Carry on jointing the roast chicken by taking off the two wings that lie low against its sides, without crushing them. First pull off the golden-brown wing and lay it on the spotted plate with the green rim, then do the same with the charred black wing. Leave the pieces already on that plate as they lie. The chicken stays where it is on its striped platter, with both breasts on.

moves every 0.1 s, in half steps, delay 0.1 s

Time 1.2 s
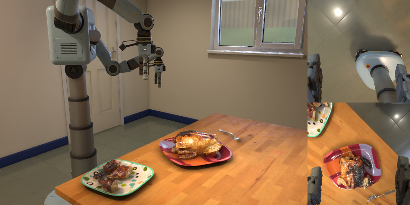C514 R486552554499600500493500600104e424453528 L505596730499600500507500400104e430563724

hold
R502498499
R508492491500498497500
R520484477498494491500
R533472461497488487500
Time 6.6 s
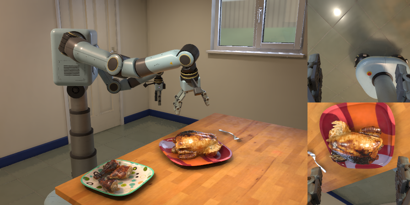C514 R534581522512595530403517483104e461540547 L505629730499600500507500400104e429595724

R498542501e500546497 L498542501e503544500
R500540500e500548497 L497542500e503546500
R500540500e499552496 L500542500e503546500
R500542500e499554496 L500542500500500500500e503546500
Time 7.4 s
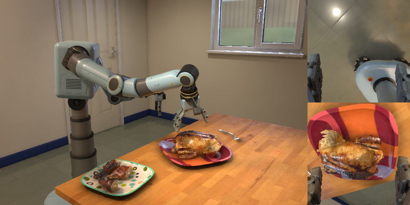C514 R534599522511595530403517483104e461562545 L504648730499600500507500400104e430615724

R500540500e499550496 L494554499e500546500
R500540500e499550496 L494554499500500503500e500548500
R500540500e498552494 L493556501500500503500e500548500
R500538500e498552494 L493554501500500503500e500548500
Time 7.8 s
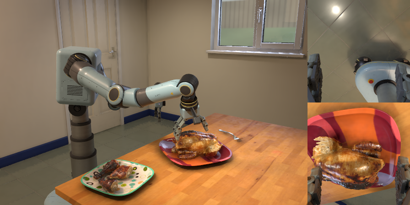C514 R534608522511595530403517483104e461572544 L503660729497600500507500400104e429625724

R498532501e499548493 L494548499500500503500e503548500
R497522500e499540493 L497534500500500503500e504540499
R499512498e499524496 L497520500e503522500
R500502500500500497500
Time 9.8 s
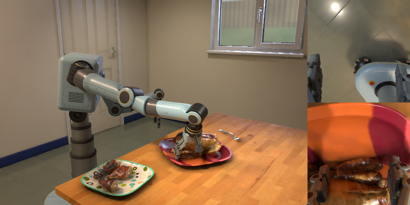C514 R532633530490591539402497483087e472572552 L502668729495600500507500400104e429633724

R500506503500500500500
R500502503
hold
hold
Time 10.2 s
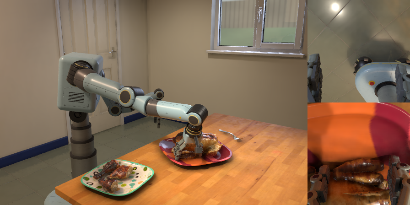C514 R532634531490591539402497483087e472573552 L502668729495600500507500400104e429633724

hold
R498502501500500500483
hold
hold
hold
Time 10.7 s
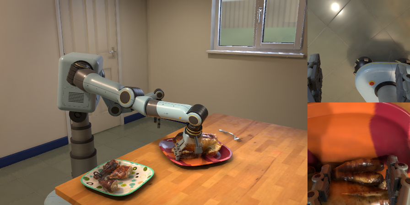C514 R532634531490591539402497483077e472573552 L502668729495600500507500400104e430633724

hold
hold
hold
R500502500500500500494
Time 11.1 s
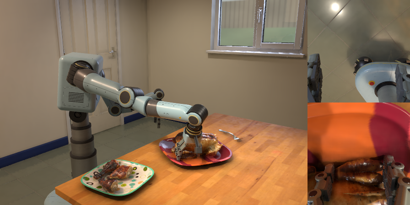C514 R532634531490591539402497483074e472573552 L502668729495600500507500400104e429633724

hold
hold
hold
hold
R500502497490500497500
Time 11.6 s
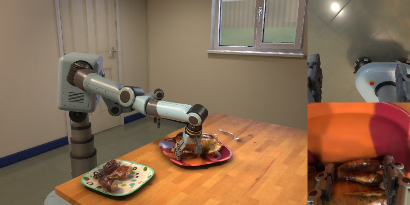C514 R532634531490591540402497483073e472572552 L502668729495600500507500400104e429633724

R501500494480500498500
R499500496476500499500
R499498496476502499500
R499500496474502500500
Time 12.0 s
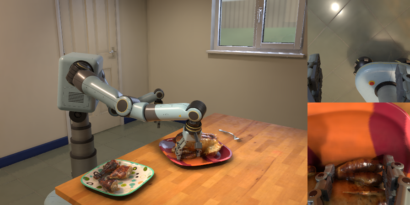C514 R532633530491596525401495483073e467586552 L502668729495600500507500400104e430633724

R499498496477500500500
R499496498486500498500
R500498500
R500498500500500500500
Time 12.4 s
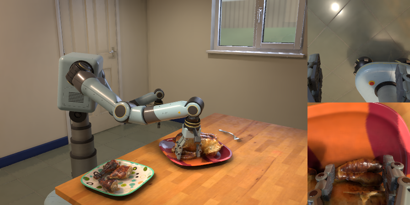C514 R532633530492599514401494484073e465590552 L502668729495600500507500400104e430633724

hold
hold
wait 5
R499498496
R497498490
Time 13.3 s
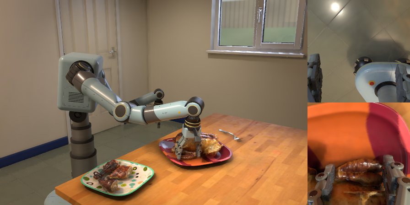C514 R532633530492599515401494484073e465590552 L502668729495600500507500400104e429633724

R497496480
R496490470
R497472461
R496454460499504498500
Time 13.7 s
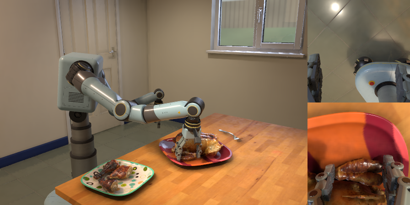C514 R531632525491599515401494484073e466585551 L502668729495600500507500400104e429633724

R485448461495514497500
R472454461492526493500
R458470460490538490500
R448486460490548490500
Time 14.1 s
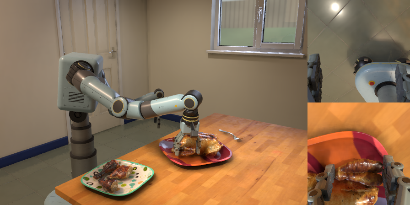C514 R528622516497599511400497498073e458586543 L502668729495600500507500400104e430633724

R442494462491554489500
R440492463494554489500
R440490466498554494500
R444490468500550497500
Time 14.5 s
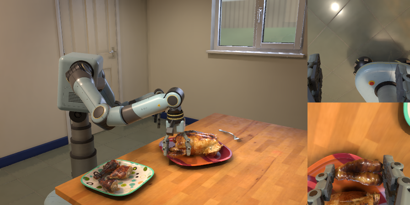C514 R516620508507600503407506535073e437587529 L502668729495600499507500400104e430633724

R454492475502540499500
R466494483502528499500
R482496494501516502500
hold
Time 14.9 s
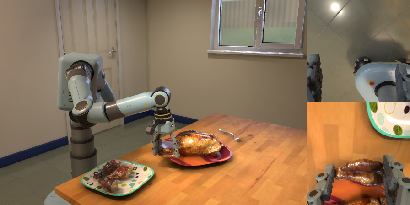C514 R507619504509600500419507558073e427580522 L502668729495600500507500400104e430633724

hold
hold
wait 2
R499500498 L500498500
Re497496500 L500492500e500492500
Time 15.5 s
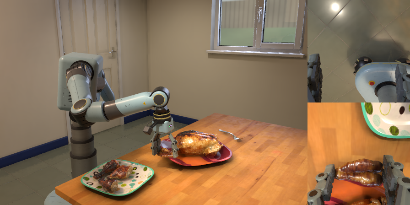C514 R507619504508600501420506559073e427581522 L502668729495600500507500400104e430633724

L500484500e500484500
R500500500e495490504 L500478500e500476500
Re497488505 L500474500e500472500
Re497490505 L500466500e503474500
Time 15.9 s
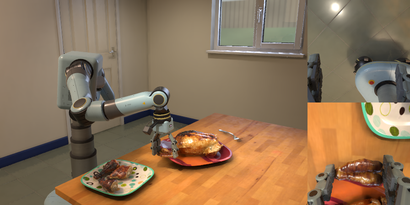C514 R507619504509600501420506559073e427579523 L503664729495600500507500400104e430630724

R498502501500500500500e496484508 L498462501e498462501
Re496478511 L500458500e497450500
R498500501e499480511 L498460501e497452500
Re500480513 L500458500e497454500
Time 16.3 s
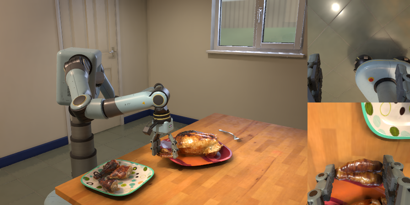C514 R507619504509600501420506559073e427575525 L503656729495600500507500400104e430621724

Re500480513 L498458501e497454500
R500498500e500480513 L498460501e497454500
Re500478513 L500462500e497454500
R500498500e500480513 L500466500e497458500
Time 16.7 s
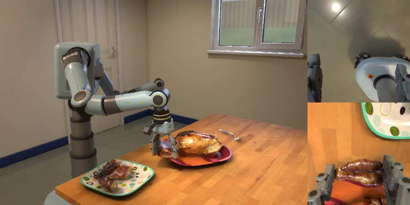C514 R507619504509600501420506559073e427571528 L503648730495600500507500400104e429611724

Re500482510 L499472498e497466500
Re501488507 L498478501e497476500
L500484500e500484500
R500496500 L500490500e500490500
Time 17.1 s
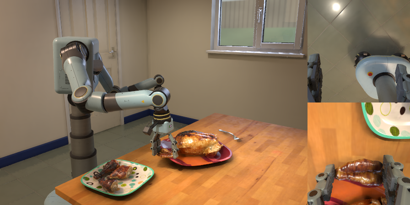C514 R507619504509600501420506559073e427568530 L502642730495600500507500400104e429605724

hold
hold
hold
R490496497502508499500
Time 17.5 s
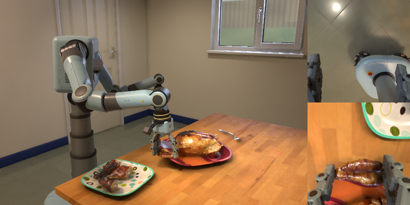C514 R507619504509600501420506559073e427568530 L502642729495600500507500400104e429605724

R481492492503518500500
R465488485505530503500
R454486480506540508500
R450486479509546511500
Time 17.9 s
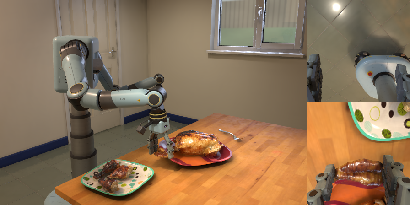C514 R500617501507600502433503574073e421563525 L503642729495600500507500400104e429604724

R448486480511548514500
R448490483512546516500
R449492484512544518500
R452502485511544520500
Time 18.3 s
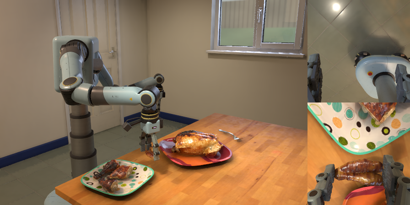C514 R490615497498600509463490592073e417557522 L502642729495600500507500400104e429604724

R457512488511540520500
R467526493510530515500
R478536497506520511500
R489534499502510506500 L498500501
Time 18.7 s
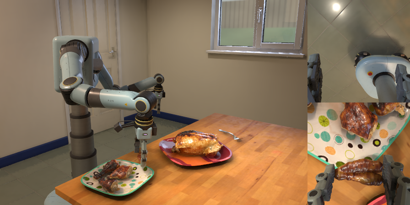C514 R483620495490598518487481597073e418559523 L502642729495600500507500400104e429604724

R497524500
R498512501
R500504500
hold
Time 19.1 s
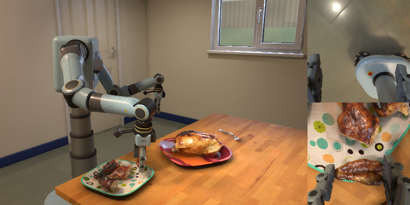C514 R482624495489598518488481597073e419561524 L502642729495600500507500400104e429605724

hold
hold
R499504498500498500500
R499508498
R500510497500498500500
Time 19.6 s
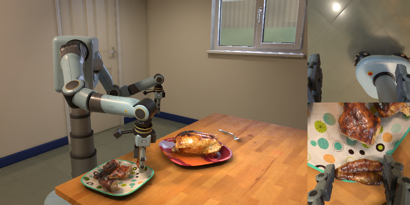C514 R482625495489598518487481597073e420562524 L502642730495600500507500400104e429605724

R500510497498498501500
R500510497498498501500
R500510497
R499510498500498500500
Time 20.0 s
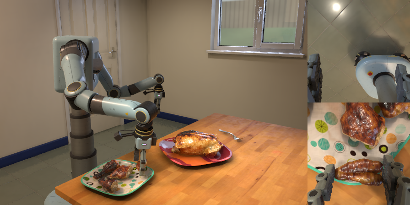C514 R482627494488598517486481597073e422564526 L502642730495600500507500400104e429605724

R500510500
R500510500
R500510500
R498510501
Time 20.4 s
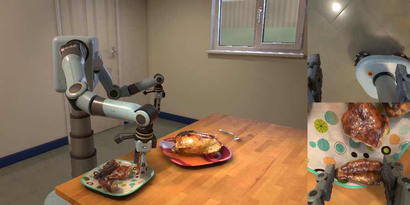C514 R482630494488598517485481597073e422565527 L502642730495600500507500400104e429605724

R498510501
R500510500
R500510500
R500498500
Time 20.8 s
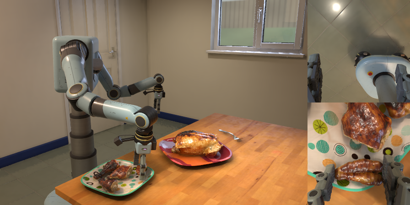C514 R482631494488598518485481597073e423566527 L502642730495600500507500400104e429605724

hold
hold
hold
hold
hold
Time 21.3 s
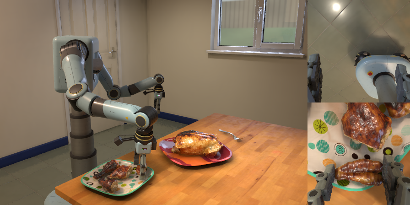C514 R482631494488598517485481597073e423566527 L502642730495600500507500400104e429605724

R500498500500500500511
R500496500
R500494500
R500492500
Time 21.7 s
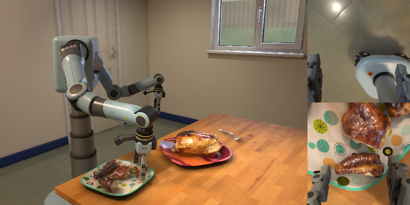C514 R482630494488598517485481597084e423565527 L502642730495600500507500400104e429605724

R500486500
R502476499
R503456498499500498500
R507438502499498498462
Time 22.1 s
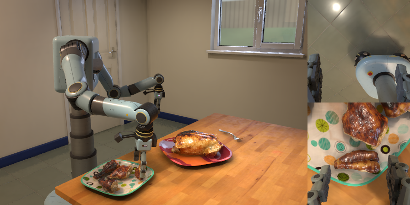C514 R483625494488598517485482597084e422563525 L502642729495600500507500400104e429605724

R514440524496494495500
R526454548494490489500
R534472572492486486500
R541484587488482484500
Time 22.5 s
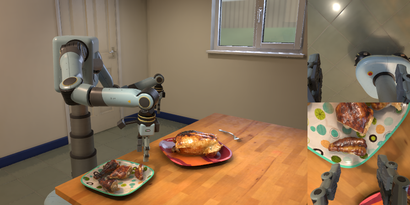C514 R488615503494599511478488597046e416557522 L502642729495600500507500400104e429605724

R545492595486480483500
R546492596488480484500
R546492596488480484500
R547494595486480483500
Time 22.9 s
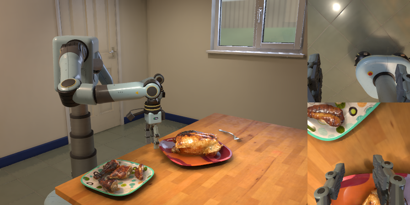C514 R498614523504600500463502593046e416563524 L502642729495600500507500400104e429605724

R547494595485480484500
R547492595484480487500
R546492596483480488500
R546494596482480487500
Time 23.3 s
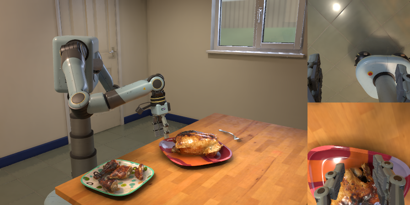C514 R508612542515598489451517585046e425580537 L502642730495600500507500400104e429605724

R546494596482480487500
R545494595481480489500
R545498592480480491500
R543502589480482491500
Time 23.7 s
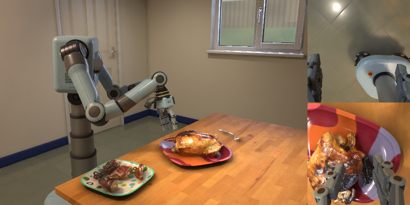C514 R518611562525594479441532574046e435596562 L502642730495600500507500400104e429605724

R533504571485486491500
R522504547489492493500
R510504523495496497500
hold
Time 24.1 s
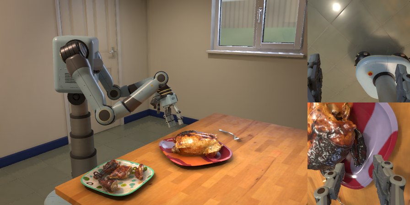C514 R523612573531591473438540567046e439601579 L502642730495600500507500400104e429605724

hold
hold
hold
R507506502
R514514504
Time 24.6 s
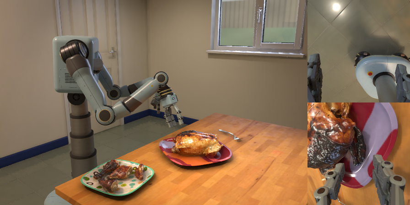C514 R524613573531591473438541567046e439601580 L502642730495600500507500400104e429605724

R521526504497500500500
R527538502
R525546496
R521550491
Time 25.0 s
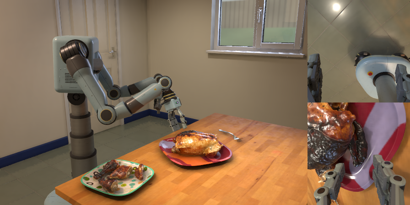C514 R529620573531591472438541566046e440601583 L502642730495600500507500400104e429605724

R516548488
R513542487
R510532490
R507524492
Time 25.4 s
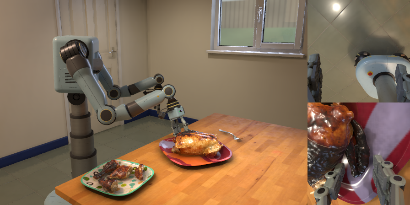C514 R532629571531591472437541566046e439602583 L502642730495600500507500400104e429605724

R505518493
R503510495
R500508497
R500506497
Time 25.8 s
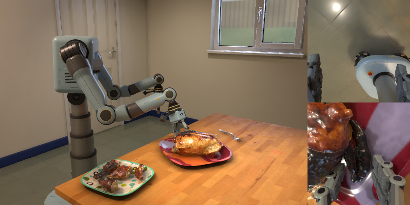C514 R533631570531591472437541566045e439602582 L502642730495600500507500400104e429605724

hold
hold
R500502500500500500487
hold
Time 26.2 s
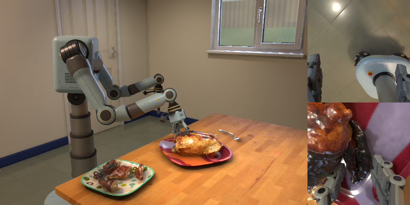C514 R533632570531591473437541566044e439602582 L502642730495600500507500400104e429605724

R500504500
hold
hold
R500502500500500500495
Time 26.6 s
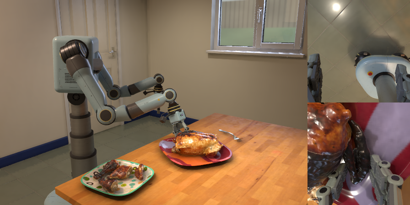C514 R533632570531591473438541566037e439602582 L502642730495600500507500400104e429605724

hold
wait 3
R500500500509500498500
R500498500518500493500
R499496498524500491500
